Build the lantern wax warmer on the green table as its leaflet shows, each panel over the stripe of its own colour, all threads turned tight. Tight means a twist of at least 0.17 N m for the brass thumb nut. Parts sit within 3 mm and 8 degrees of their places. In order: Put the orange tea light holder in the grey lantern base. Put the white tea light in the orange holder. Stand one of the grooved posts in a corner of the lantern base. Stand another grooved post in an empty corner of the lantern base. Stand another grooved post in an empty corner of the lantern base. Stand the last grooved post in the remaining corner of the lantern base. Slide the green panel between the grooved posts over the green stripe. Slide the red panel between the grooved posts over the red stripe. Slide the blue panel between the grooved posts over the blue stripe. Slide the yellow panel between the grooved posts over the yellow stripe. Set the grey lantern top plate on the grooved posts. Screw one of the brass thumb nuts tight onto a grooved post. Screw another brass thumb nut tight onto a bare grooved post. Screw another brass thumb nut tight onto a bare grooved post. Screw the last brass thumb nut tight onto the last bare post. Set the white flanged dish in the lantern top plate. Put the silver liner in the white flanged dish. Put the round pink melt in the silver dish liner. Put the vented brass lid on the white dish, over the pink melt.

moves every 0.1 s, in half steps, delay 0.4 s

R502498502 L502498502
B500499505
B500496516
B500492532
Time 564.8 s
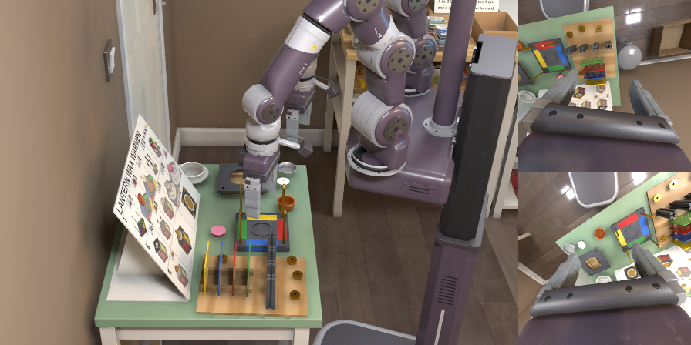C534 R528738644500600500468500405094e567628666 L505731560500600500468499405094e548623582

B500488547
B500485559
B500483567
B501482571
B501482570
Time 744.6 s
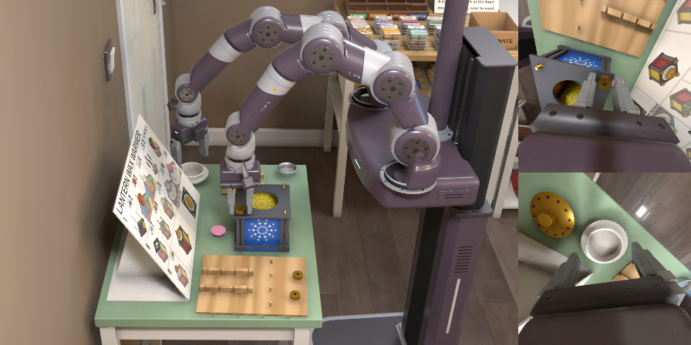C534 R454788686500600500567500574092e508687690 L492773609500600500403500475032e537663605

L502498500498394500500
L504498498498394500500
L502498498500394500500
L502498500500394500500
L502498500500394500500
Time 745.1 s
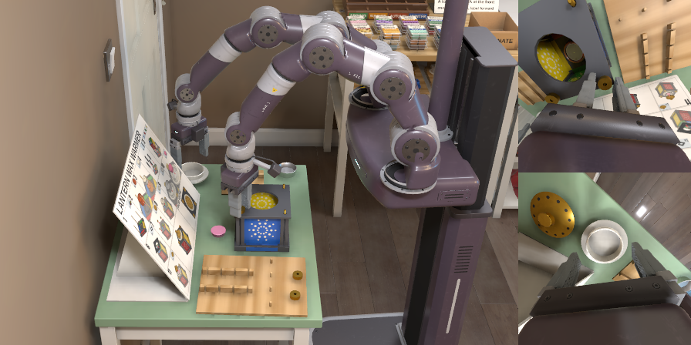C534 R454788686500600500567500574092e508687690 L492774609500600500467500406032e537663605

L502498500500394500500
L502498500500394500500
L502498500500396500500
L502500500500396500500
L502500500498394500500
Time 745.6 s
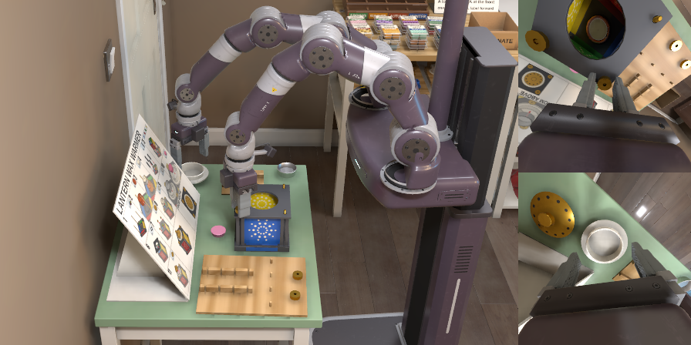C534 R454788686500600500567500574092e508687690 L492773609500600500560500420032e536663605

L502498500498394500500
L502498500498394502500
L502498498500394502500
L504498498500394500500
L502498500500402500500
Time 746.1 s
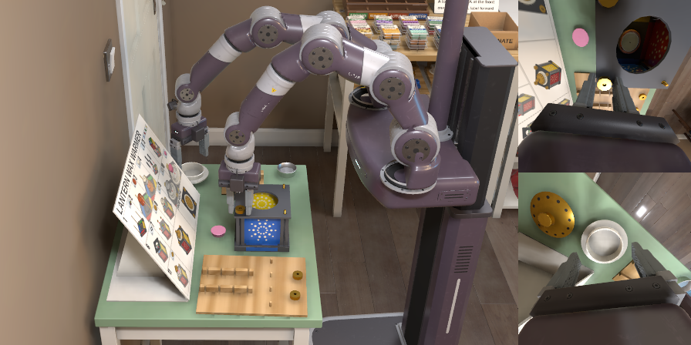C534 R454788686500600500567500574092e508687690 L492774609501600500600499505032e536663605

L502498500498438500500
L502498500
hold
L502498500500500502485
hold
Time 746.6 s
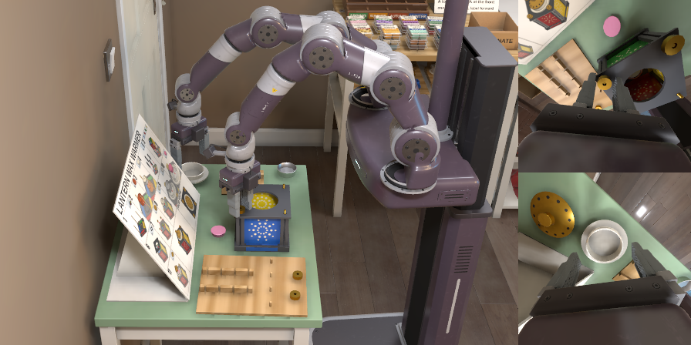C534 R454788686500600500567500574092e508687690 L492774609500600500562500579032e536663605

hold
hold
L504498500500508500500
L504500500500544500494
L504500500502584500500
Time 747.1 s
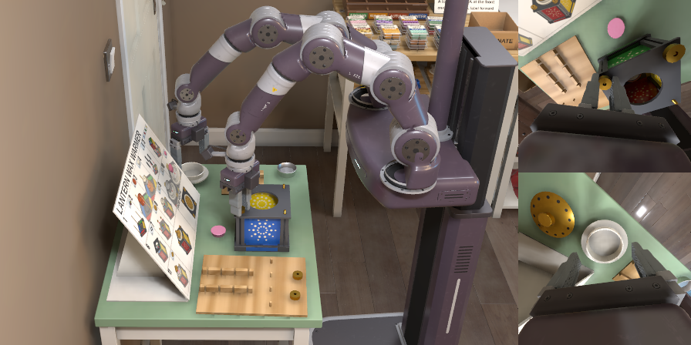C534 R454788686500600500567500574092e508687690 L492773609500600500560501580022e537663605

L504500500502602498500
L504500500500606498500
L504500500500606498500
L504500500502606498500
L504500500502606498500
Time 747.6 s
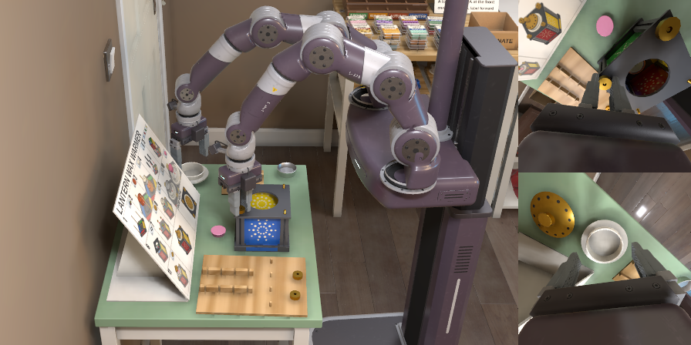C534 R454788686500600500567500574092e508687690 L492774609500600500592501540022e537663605

L504500500500604500500
L504500500500606500500
L504500500500606498500
L504500500500606498500
L504500500502606498500
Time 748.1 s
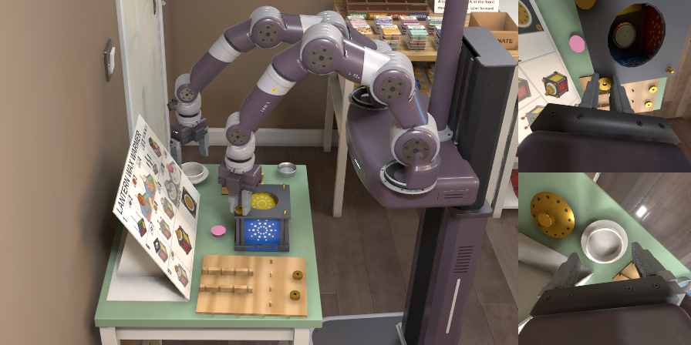C534 R454788686500600500567500574092e508687690 L492774609500600500584500446022e537663605

L504500500502606498500
L504500500500606500500
L504500500500606500500
L504500500500606500500
L504500500500604500500
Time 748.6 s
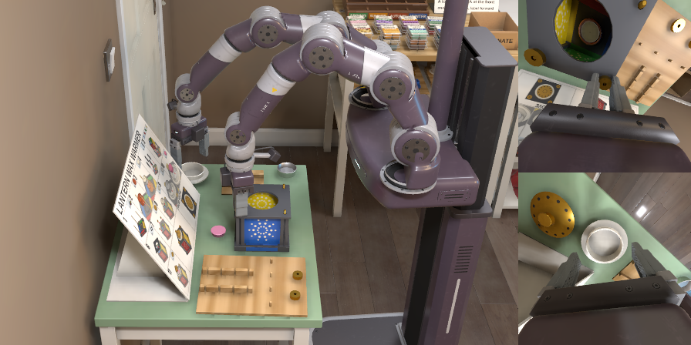C534 R454788686500600500567500574092e508687690 L492774609500600500502500400022e536663605

L504500500502606500500
L504500500502606500500
L504500500500606500500
L504500500500606500500
L504500500500604500500
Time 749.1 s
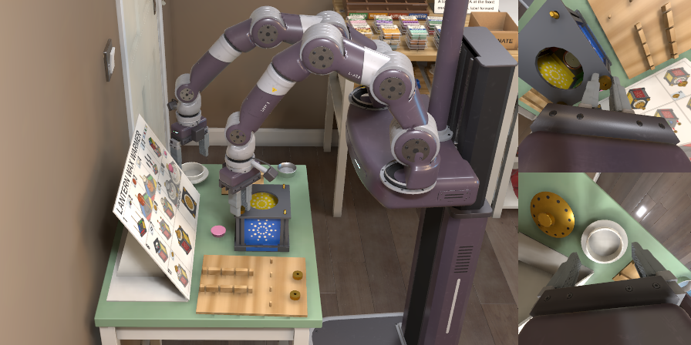C534 R454788686500600500567500574092e508687690 L492774609500600500418500443022e537663605

L504500500500606500500
L504500500500606500500
L504500500500606500500
L504500500500606498500
L504500500500606498500
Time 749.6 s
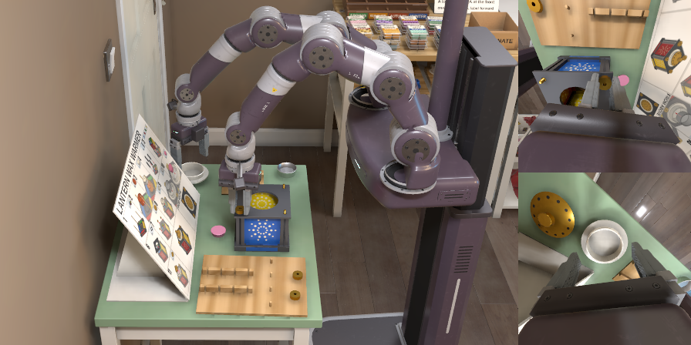C534 R454788686500600500567500574092e508687690 L492774609500600500407500536022e537663605

L504500500502598500500
L504500500502562500500
L504498500500524500500
hold
hold
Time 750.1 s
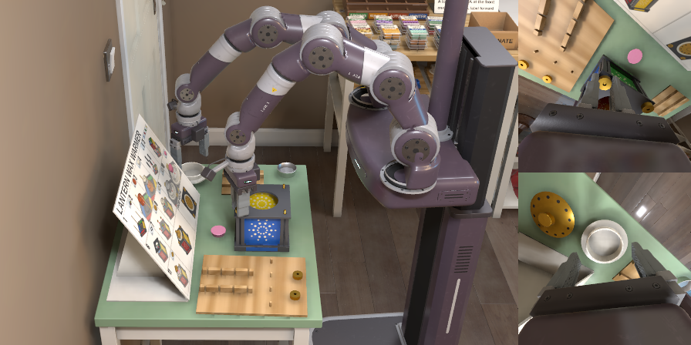C534 R454788686500600500567500574092e508687690 L492774609500600500476500597022e537663605

L504498500500498500510
hold
hold
L500498500
L500500500500492500500
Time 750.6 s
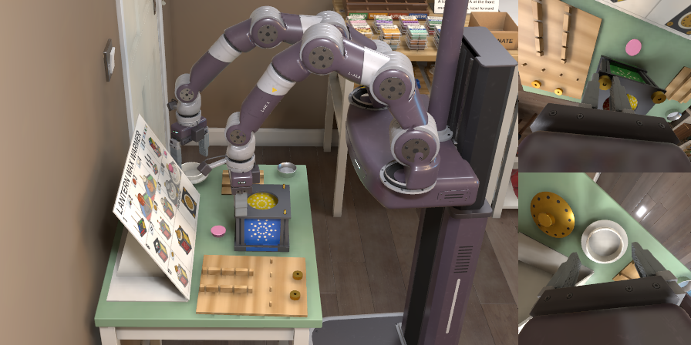C534 R454788686500600500567500574092e508687690 L492774609500600500487500599024e537663605

L500500498500456500500
L502498498500416500500
L502496500500398500500
L502498500500396500500
L502498500498394500500
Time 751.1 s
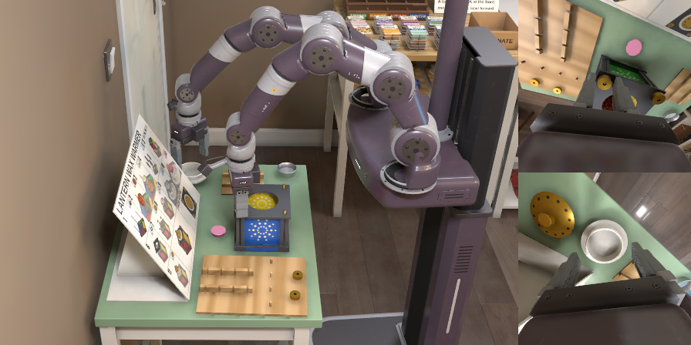C534 R454788686500600500567500574092e508687690 L492774609500600500474500596032e536663605

L502500500498394500500
L502498500500394500500
L502498500500394500500
L502498500500394500500
L502498500498394500500
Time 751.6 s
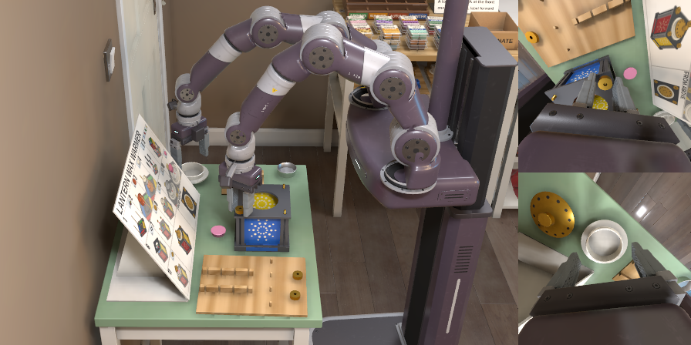C534 R454788686500600500567500574092e508687690 L492774609500600500406500533032e536663605

L502498498498394500500
L502498500500394500500
L502500500500394500500
L502500500500394500500
L502498500500396500500
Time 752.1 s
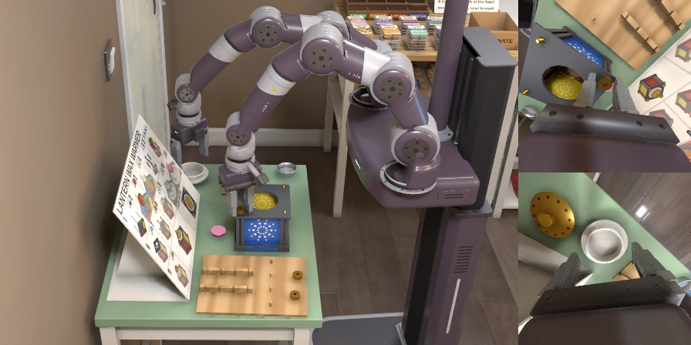C534 R454788686500600500567500574092e508687690 L492774609500600499420500440032e536663605

L502498500500394500500
L502498500498394500500
L502498498498394500500
L502498498500394500500
L502498500500394502500
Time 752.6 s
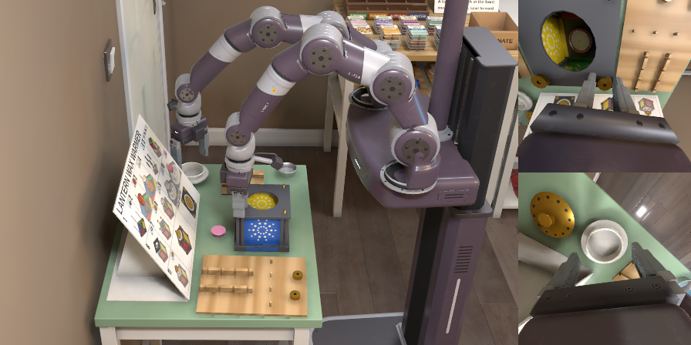C534 R454788686500600500567500574092e508687690 L492774609500600500496500400032e536663605

L502498500500394500500
L502498500500396500500
L502500500500396500500
L502500500498394500500
L502498500498394500500
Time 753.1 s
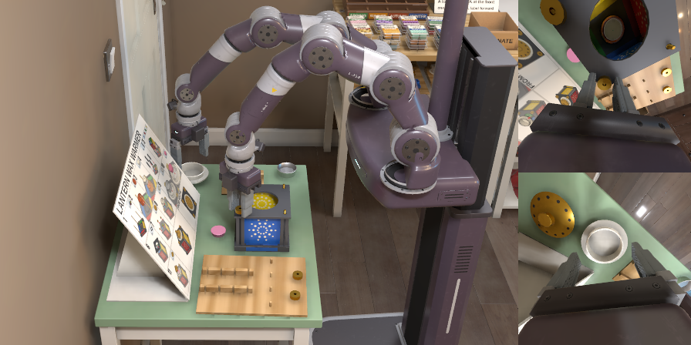C534 R454788686500600500567500574092e508687690 L492774609500600500581500441032e536663605

L502498500500394502500
L504498500500394502500
L504498498498402500500
L502498500498438500500
L500498500500478500500
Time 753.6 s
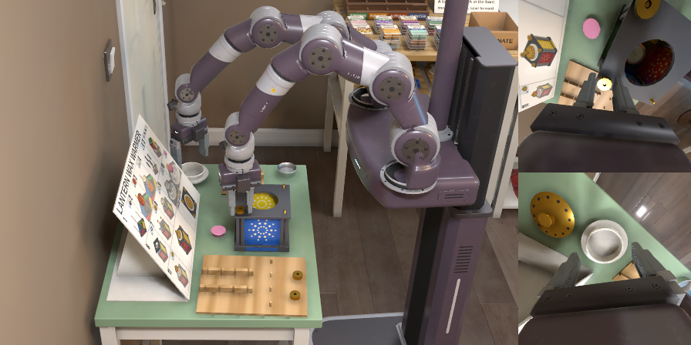C534 R454788686500600500567500574092e508687690 L492774609500600500590500543032e536663605

hold
L502498500500500500486
hold
hold
hold
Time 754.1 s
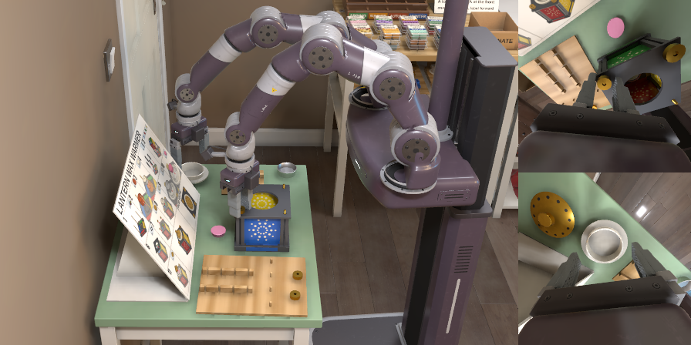C534 R454788686500600500567500574092e508687690 L492774609500600500560500580032e536663605

L504498500500508500493
L504498500500544500504
L504498500502582500500
L504498500502600500500
L504498500502604500500
L504498500502604500500
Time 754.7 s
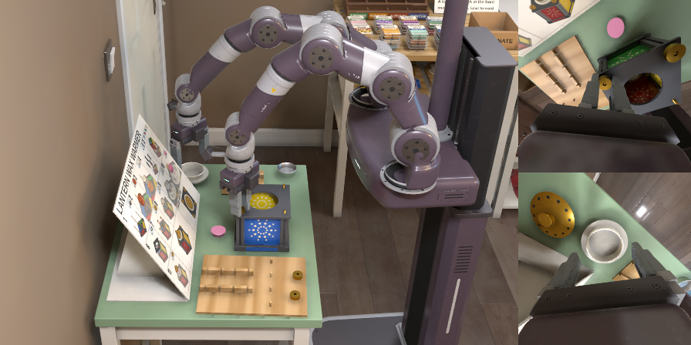C534 R454788686500600500567500574092e508687690 L492774609500600500565500576022e536663605

L504498500502604500500
L504498500502604500500
L504498500500606500500
L504498500500604500500
L504498500500604500500
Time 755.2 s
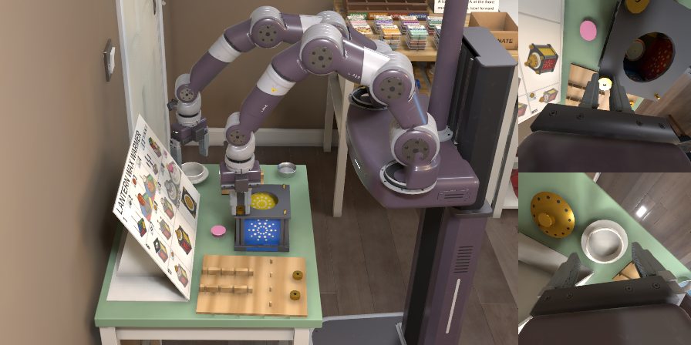C534 R454788686500600500567500574092e508687690 L492774609500600500600500494022e537663605

L504498500500604498500
L504498500500604498500
L504498500500604498500
L504498500502604498500
L504498500502604498500
